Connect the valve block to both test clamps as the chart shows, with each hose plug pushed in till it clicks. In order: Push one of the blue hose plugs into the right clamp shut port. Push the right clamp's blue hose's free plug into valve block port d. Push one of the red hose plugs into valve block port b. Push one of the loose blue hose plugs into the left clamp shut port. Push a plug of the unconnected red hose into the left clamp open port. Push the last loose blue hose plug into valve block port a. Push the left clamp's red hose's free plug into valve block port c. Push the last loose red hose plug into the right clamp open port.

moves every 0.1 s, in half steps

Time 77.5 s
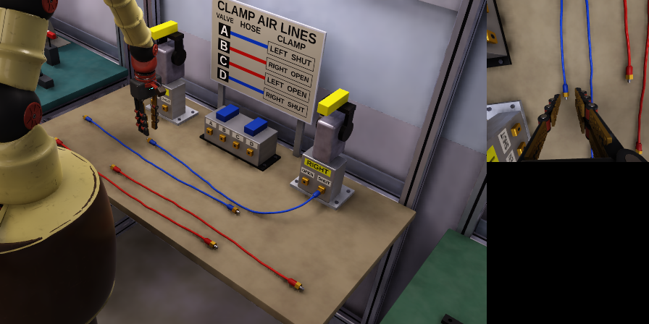C538 R439743609501600499431500427032e421590548

hold
hold
hold
hold
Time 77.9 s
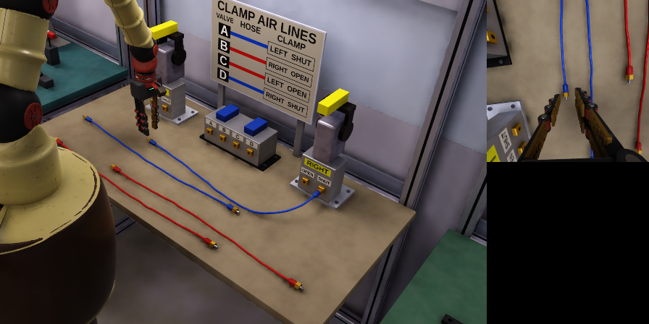C538 R439743608500600500431500428032e421590548

R509526496500496500500
R518554494500492500500
R514562492
R506546499
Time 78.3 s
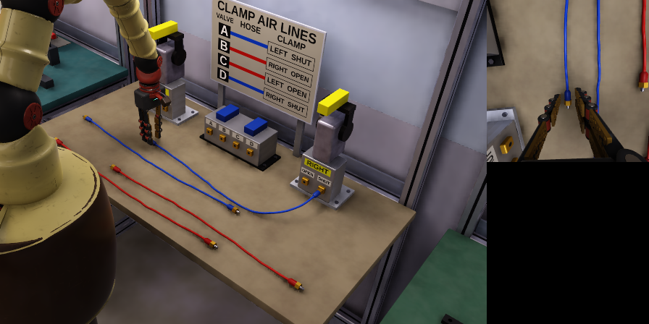C538 R442754609500600499434499425032e424597551

R500530496503500499500
R499518494
R500510496
R499504497
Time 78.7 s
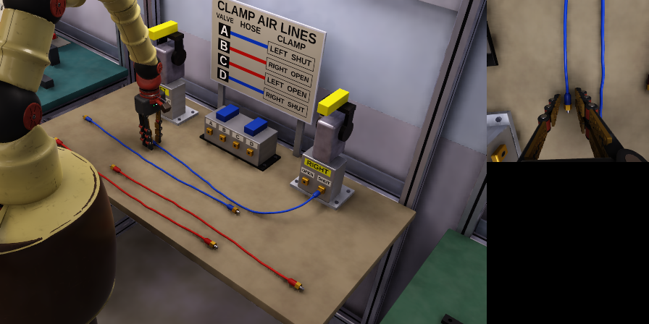C538 R442757608500600500434500425032e424600552

R499504497500500500468
hold
hold
hold
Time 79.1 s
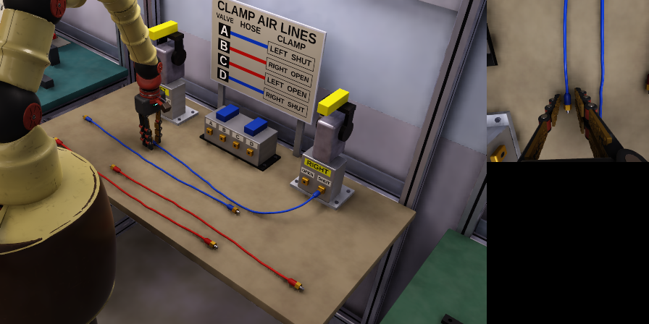C538 R441757608500600499434499425028e424601552

hold
R503504499
hold
hold
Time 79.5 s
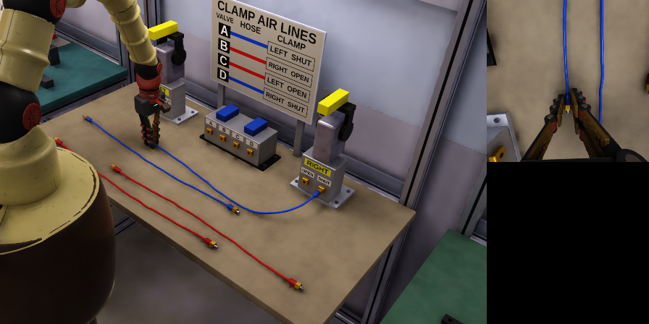C538 R441758608500600499434499425015e424601553

hold
hold
hold
hold
R510472495503506499500
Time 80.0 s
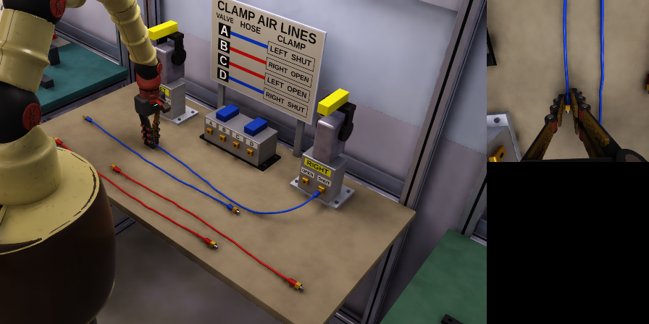C538 R441757608500600500433500426015e424601553

R518440490501516498500
R525420483500526500500
R530424474499534502500
R542436470499538502500
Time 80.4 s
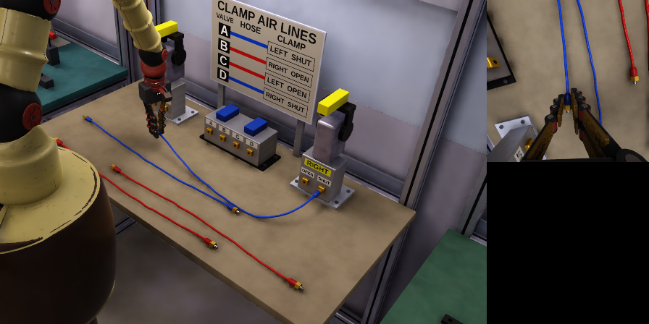C538 R447743605500600501419500441015e426590546

R556450467497540501500
R564470462497538501500
R569482461498538499500
R570492456498538499500
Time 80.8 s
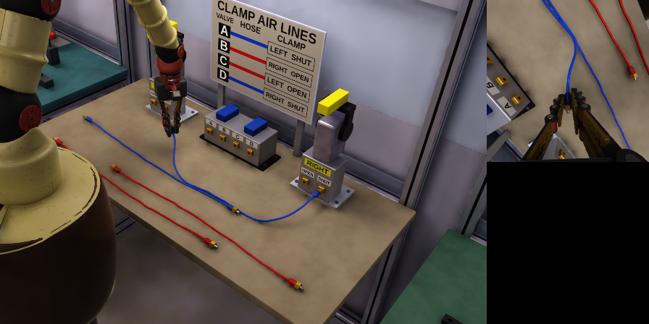C538 R461737597500600500406500467015e432585540

R569496453500540500500
R569498453500540500500
R570498456498538499500
R569498458498538499500
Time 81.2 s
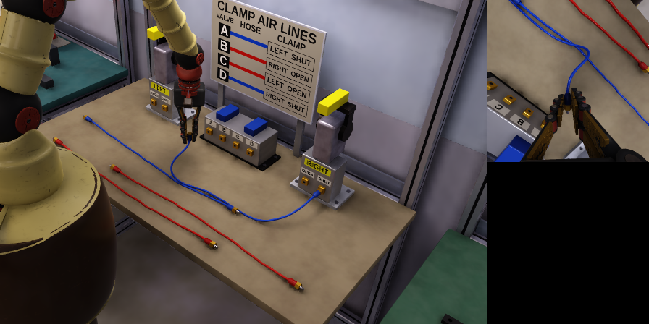C538 R476737588499600499400499495015e441584535

R570498456498538499500
R570498456498538499500
R570498456498538499500
R570500456499538497500
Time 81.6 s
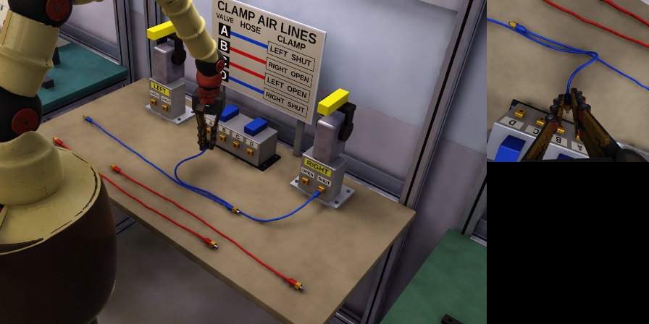C538 R491738579499600499403499524015e449585530

R570504459501538498500
R572512464500538500500
R570520471498538499500
R564530481498536499500
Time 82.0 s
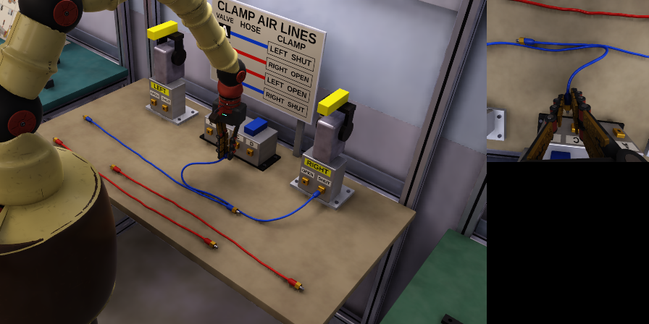C538 R506742572499600498414500550015e458590527

R553532491499528497500
R528520496499516497500
R507504497
R498494499501500498500
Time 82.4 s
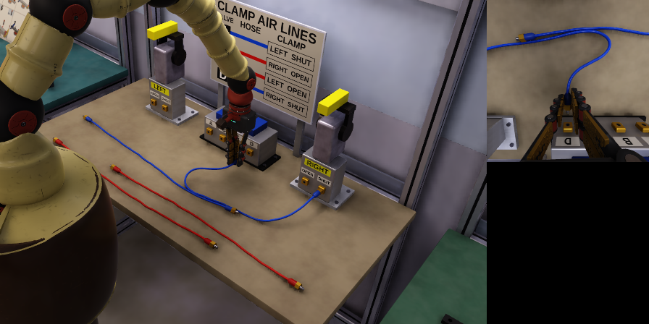C538 R512746572499600498419501559015e463595527

hold
hold
R510498511
R518500521
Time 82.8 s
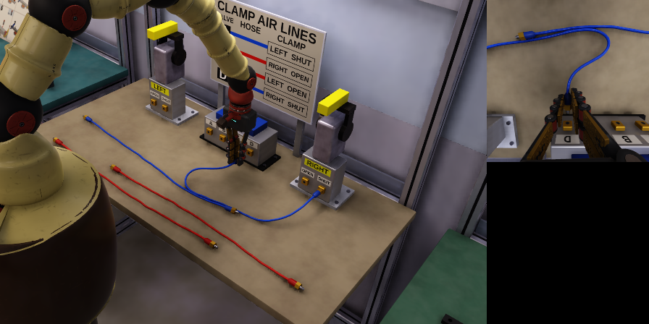C538 R513746574499600498419500559015e463596527

R519498523
R514498518
R510496514
R506496509
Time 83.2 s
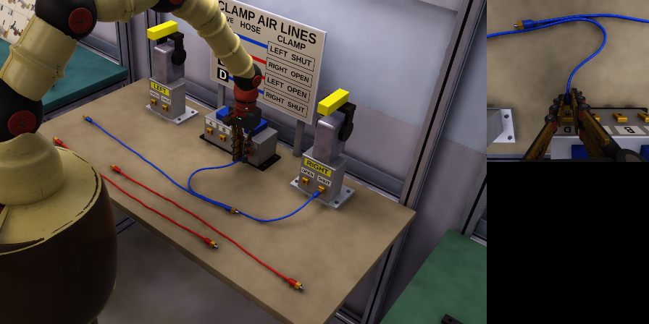C538 R516746578499600498419500559015e465599529

R506494509
R506496506
R506496506
hold
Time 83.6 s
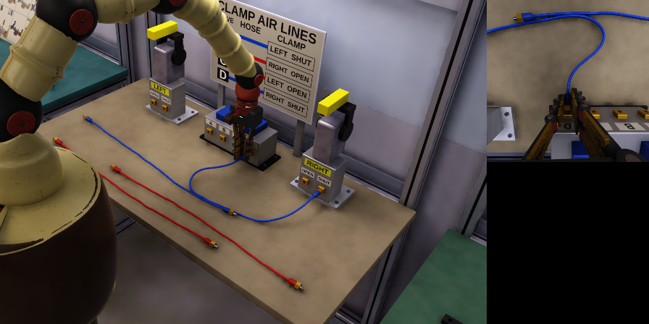C538 R517746579499600498419500559015e465600530

R502496504
hold
hold
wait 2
R506496506
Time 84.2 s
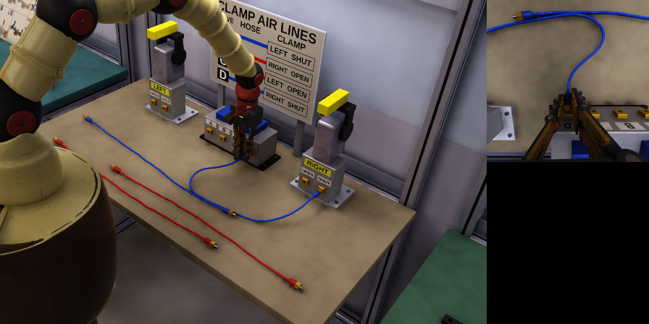C538 R517746579499600498419500559015e465600530

R509496512
R510496514
R512496515503500499500
R510496514
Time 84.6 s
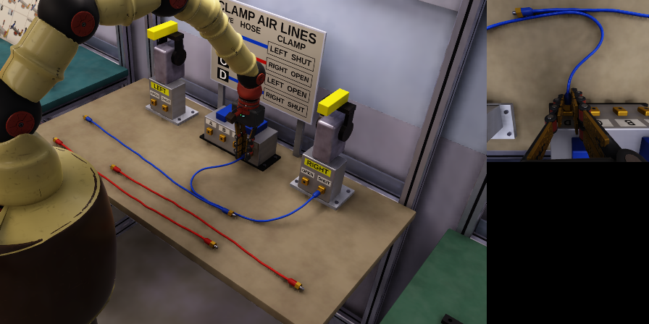C538 R518746580498600498419500559015e466602531

hold
hold
hold
R502496504
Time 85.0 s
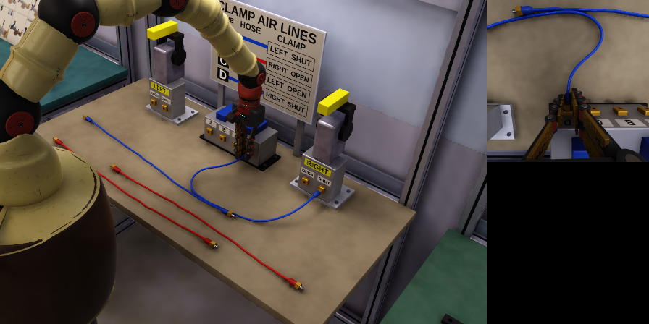C538 R518746580498600498419500559015e466602531

R500496500
R498496496
R496496495
hold
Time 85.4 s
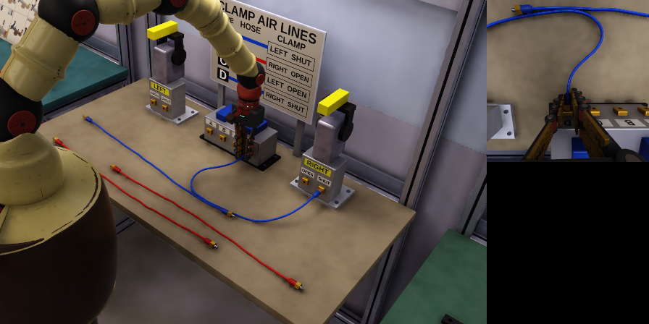C538 R518746580499600499419500559015e466601530

hold
hold
R498496499
R500496500500500500517
hold
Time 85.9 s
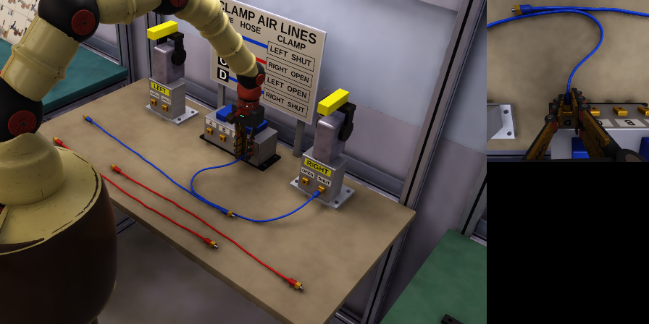C538 R518746580499600498419500559015e466601530

hold
hold
hold
hold
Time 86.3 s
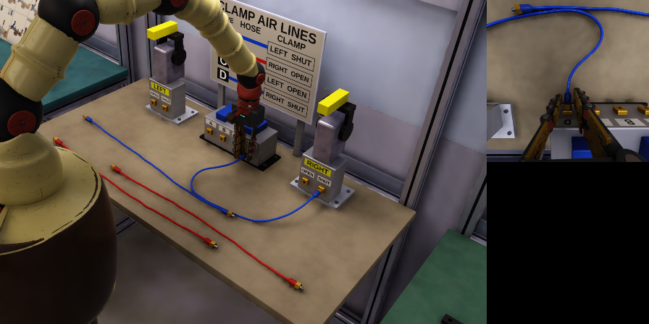C538 R518746580499600499419500559031e466601530

hold
hold
R495492497
R481470493500498500500
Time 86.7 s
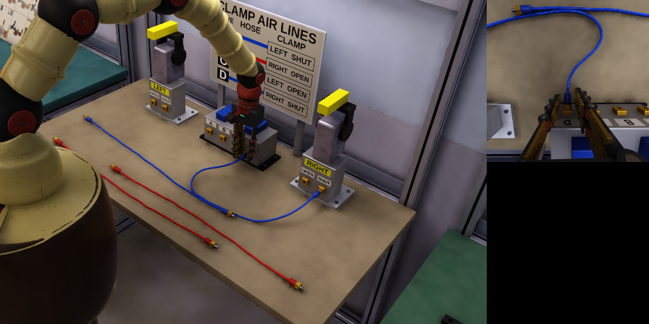C538 R518745580499600499419500559032e466600530

R462448488500492500500
R442446487501480498500
R426462487500470500500
R419480487499464502500
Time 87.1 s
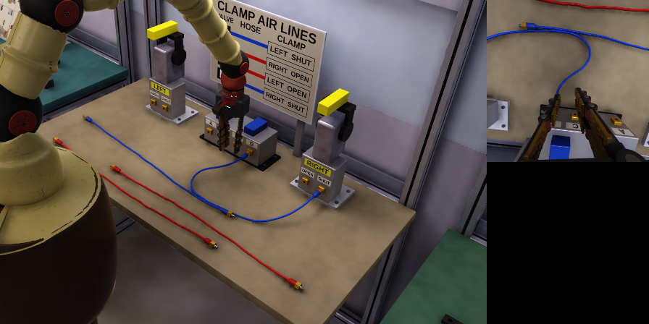C538 R505736577500600499411500545032e458589528

R419490490500462500500
R418496489500462500500
R416496490501464503500
R418496489501464503500
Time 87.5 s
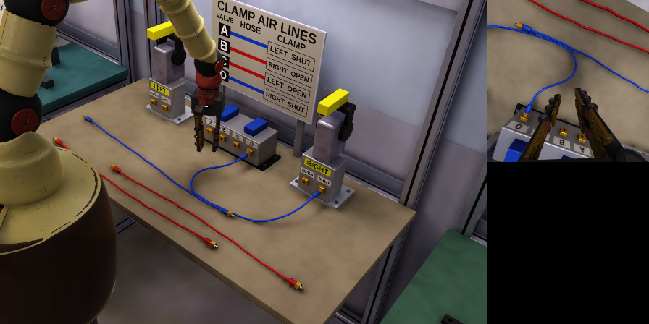C538 R487736576500600499402500519032e449582527

R418496489500464500500
R416496488500464500500
R418496489502464501500
R418498489502462501500
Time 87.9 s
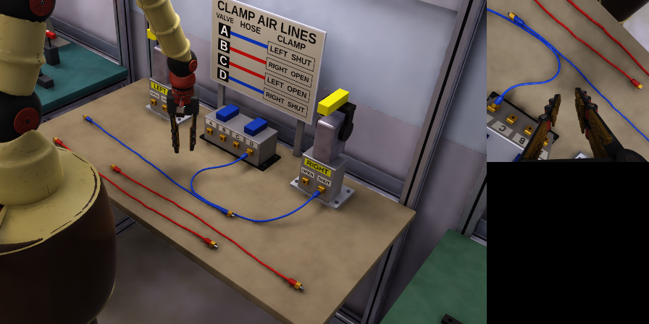C538 R469736574500600500400500491032e439578527

R418498489499462502500
R418498489499464502500
R419498490502464501500
R419496487502462501500
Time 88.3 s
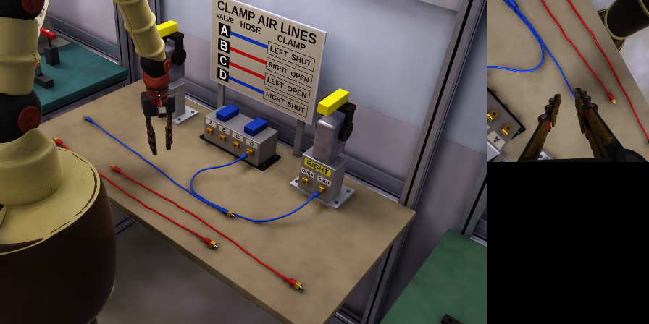C538 R452736572501600500407501464032e430574528

R419496487499462502500
R417500486499464502500
R418504489500464500500
R419510490499464502500
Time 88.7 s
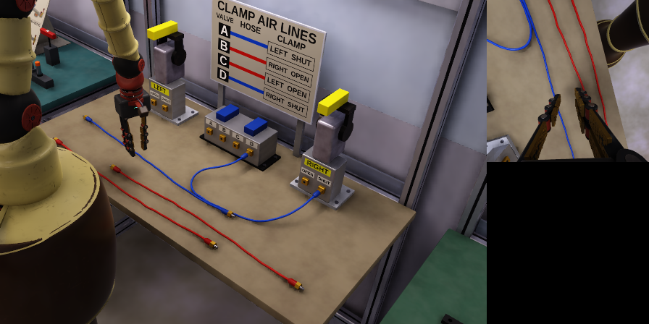C538 R434737570501600500420501440032e420572528

R421518491501464503500
R427528488501464503500
R438532490501468503500
R465520492501480503500
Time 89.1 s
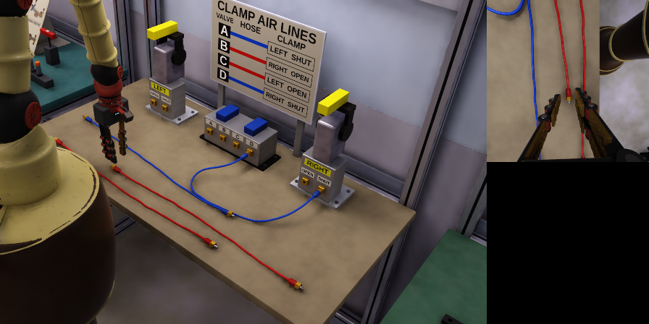C538 R419743568500600499437500422032e412575532

Re497502524
R501496498
R502498497500502500500
hold
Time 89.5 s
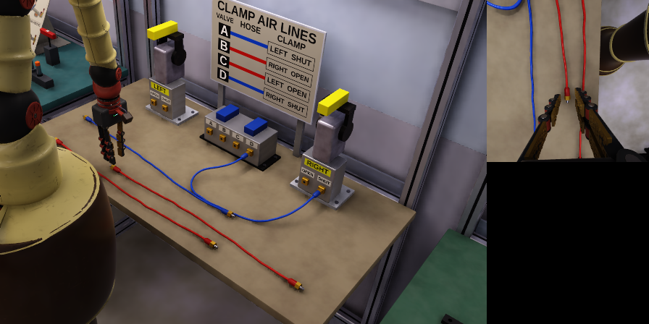C538 R419743568500600500438500422032e412575534

hold
R498526499
R499554502502498501500
R500560500
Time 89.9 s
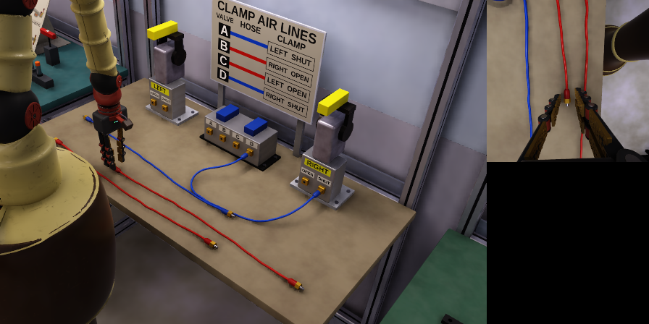C538 R419751569500600500438500421032e412580537

R503546499
R500530496
R499520494
R499510497
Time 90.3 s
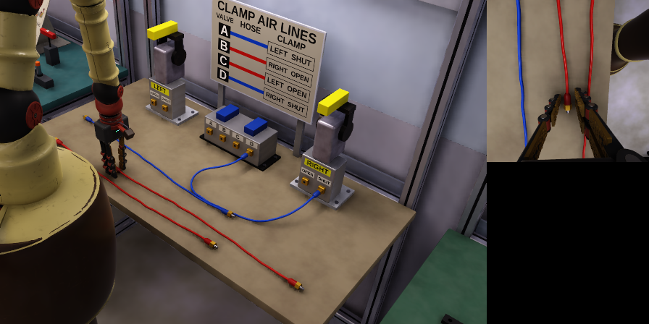C538 R419757569500600500438500421032e413587541

R499506497
R499506497500500500468
hold
hold
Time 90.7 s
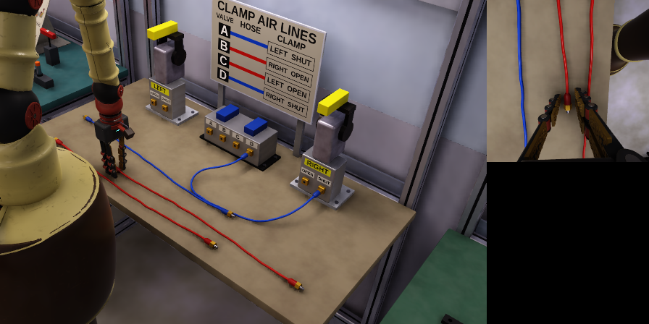C538 R419757569500600499438499421031e413587542

hold
hold
R501506498
hold
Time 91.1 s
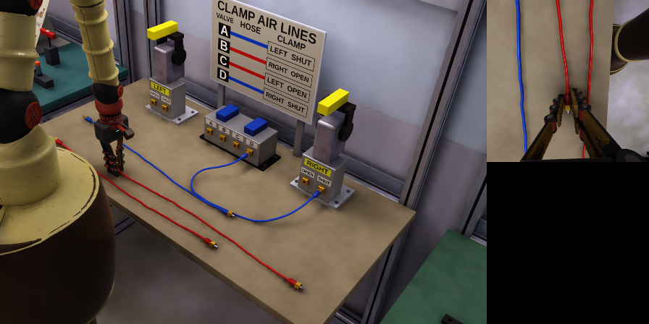C538 R419757569500600499438499422015e413588542

hold
hold
hold
hold
hold
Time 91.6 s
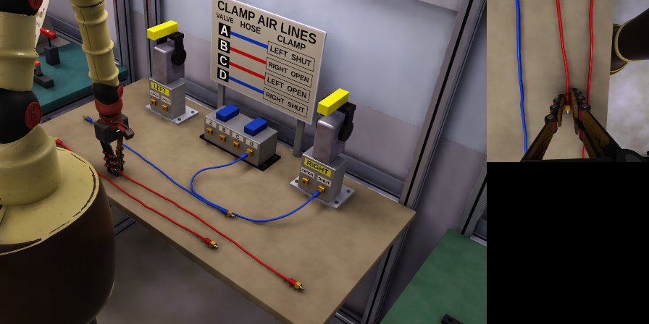C538 R419757569500600500438499422015e413588542

R510476499501506498500
R517448503501514498500
R522430507502524501500
R527432502499532502500
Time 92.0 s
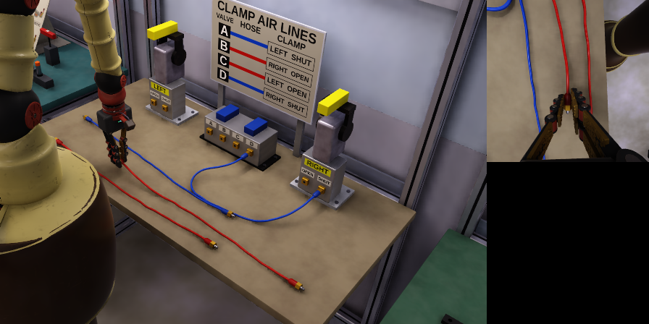C538 R422747570500600501428500430015e414580537

R535440508500536500500
R545450514500538500500
R553462517498538499500
R561474519498536499500
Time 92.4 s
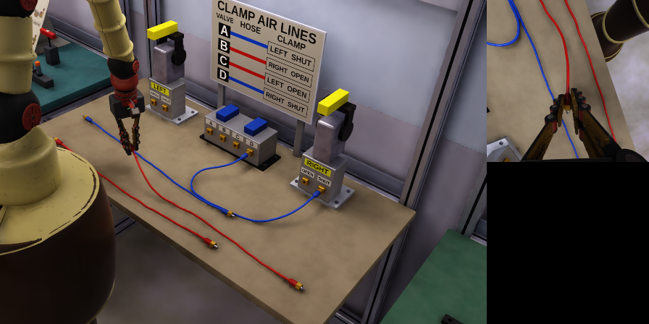C538 R432738574500600500412500453015e418574532

R564486519500536500500
R564492519500536500500
R565494517500538500500
R566496520501538498500
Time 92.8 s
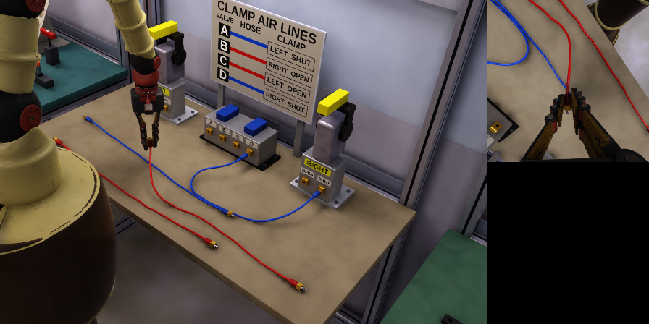C538 R446737578499600500402499479015e426575532

R564498519501536498500
R564498519500536500500
R565498517498536499500
R566498520498536499500
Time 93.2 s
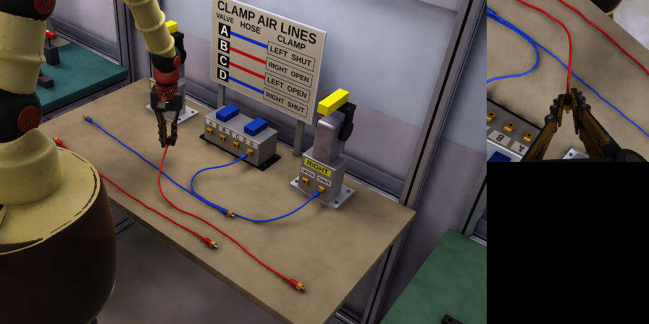C538 R460738583499600499400499506015e433579534

R566496520500538500500
R565498517500538500500
R565502517501536498500
R563506516501536498500
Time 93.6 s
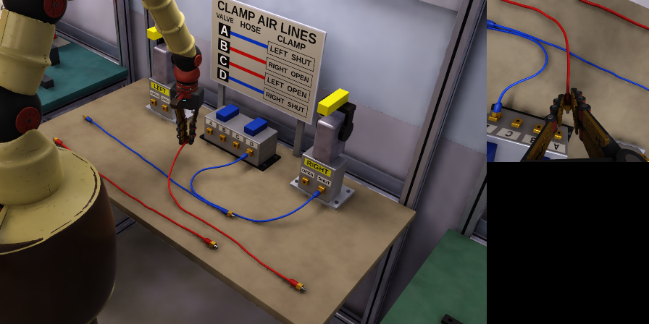C538 R474739587499600499406499533015e441583535

R563512516501536498500
R563518513498536499500
R555528506498534499500
R548530502501528498500
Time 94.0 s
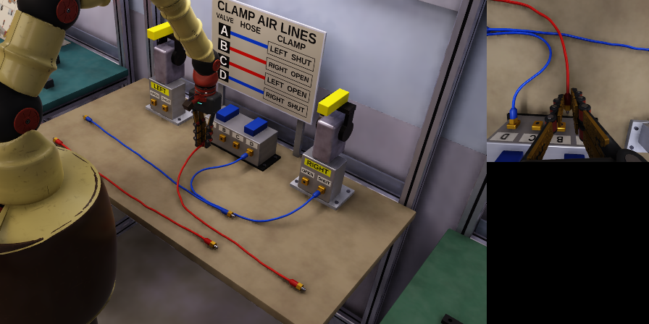C538 R487744590499600498417500556015e448591538

R527518498501516498500
hold
hold
hold
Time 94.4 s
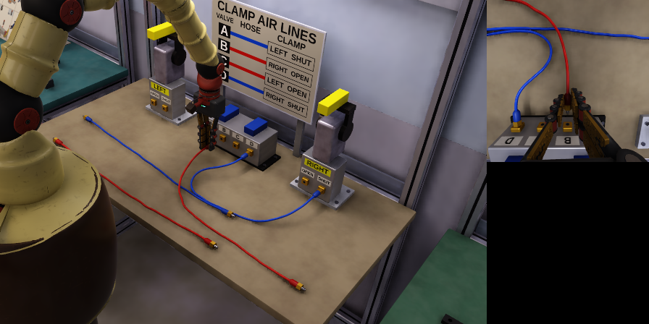C538 R489745590499600498420501560015e450594538

hold
hold
R502498497
hold
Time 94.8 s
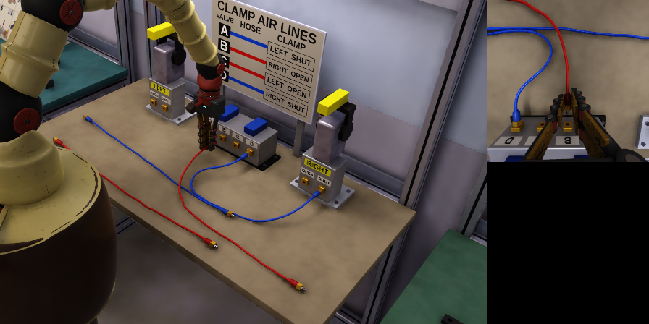C538 R489746590499600498420501560015e451594538

hold
hold
R509498508502500501500
R519498519
R521498520
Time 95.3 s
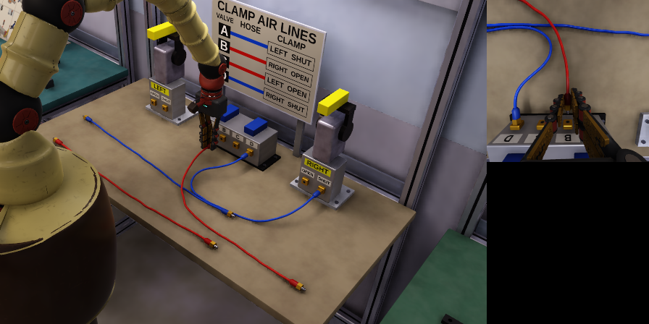C538 R491746592499600499420500560015e452596539

R517496518
R511496512
R508494510
R507496507
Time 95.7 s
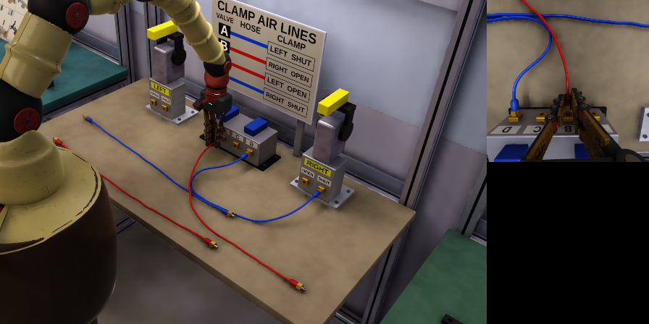C538 R494746596499600499420500560015e453598540

R507496507
R507496504
R505496503
hold
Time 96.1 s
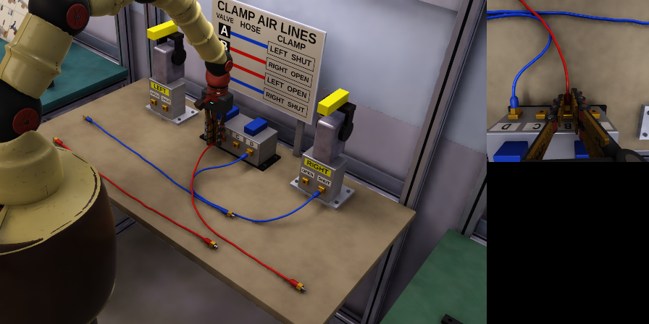C538 R495746597499600499420500560015e453599541

hold
R507496504
R511496509
R513496513
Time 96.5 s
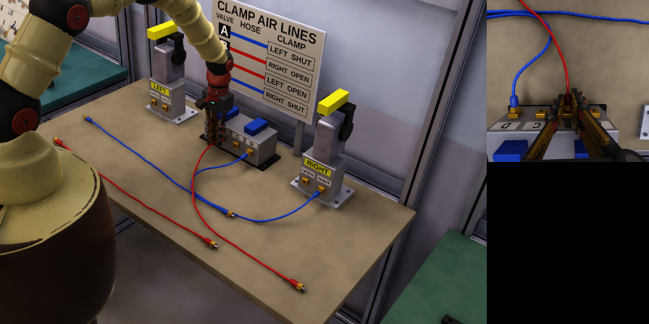C538 R495746597498600498420500560015e454599541

R513496513
R513496513
hold
hold
